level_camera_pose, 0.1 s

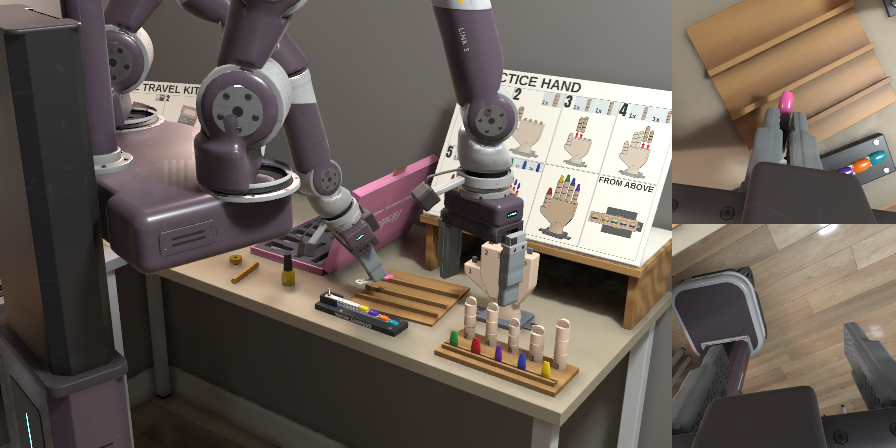R 182 482 1017, 0 100 0, 61 0 -80, 94. L 68 651 1416, 45 87 19, 38 1 -93, 9. Base. Camera 1494, 0 37 93, 100 1 0
R545621504500600500561500420094 L517663604545587519538501407009 B500500500

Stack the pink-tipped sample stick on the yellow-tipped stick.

R546621504500600500561500420094 L515663602549587507513500401000
